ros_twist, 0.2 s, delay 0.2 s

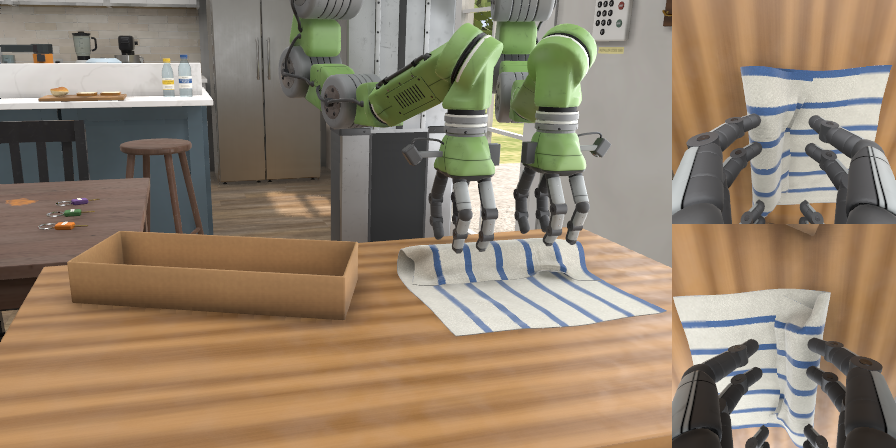R 464 -73 73, 2 0 -100, -100 -1 -2, 54, tips 19 -36 146, 18 35 147, -18 34 147, -18 -35 147. L 462 70 74, 3 0 -100, 100 0 3, 53, tips 18 35 147, 18 -34 147, -18 -34 147, -18 34 147. Base. Camera 1277 -434 340, -94 20 -28, 21 98 0

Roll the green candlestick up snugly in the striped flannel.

right_twist: {linear: {x: -0.069, y: 0.020, z: -0.018}, angular: {x: 0.00, y: -0.66, z: 0.00}}
right_gripper: {position: 0.058}
right_thumb: {thumb_x: 0.000, thumb_y: 0.000, thumb_z: 0.000}
right_index: {index_x: 0.000, index_y: 0.000, index_z: 0.000}
right_middle: {middle_x: 0.000, middle_y: 0.000, middle_z: 0.000}
right_ring: {ring_x: 0.000, ring_y: 0.000, ring_z: 0.000}
left_twist: {linear: {x: -0.070, y: -0.021, z: -0.017}, angular: {x: 0.01, y: -0.66, z: 0.00}}
left_gripper: {position: 0.058}
left_thumb: {thumb_x: 0.000, thumb_y: 0.000, thumb_z: 0.000}
left_index: {index_x: 0.000, index_y: 0.000, index_z: 0.000}
left_middle: {middle_x: 0.000, middle_y: 0.000, middle_z: 0.000}
left_ring: {ring_x: 0.000, ring_y: 0.000, ring_z: 0.000}
cmd_vel: {linear: {x: 0.000, y: 0.000}, angular: {z: 0.00}}
